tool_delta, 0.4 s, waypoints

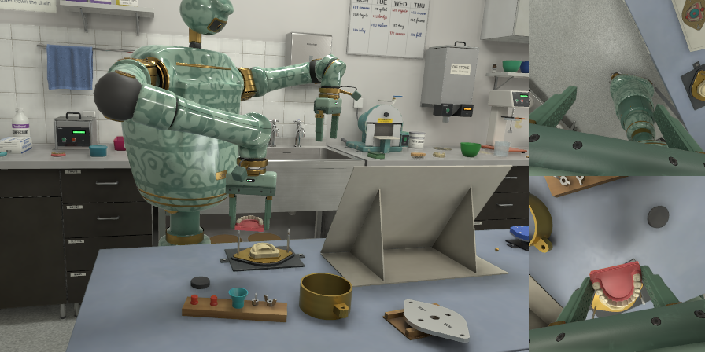R -21 310 943, 0 100 0, -100 0 6, 67. L 206 148 1368, 0 100 0, -51 0 -86, 110. Base. Camera 443, 1 20 98, 100 -4 0

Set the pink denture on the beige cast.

R417467525500500469496 L500500500 B500500500
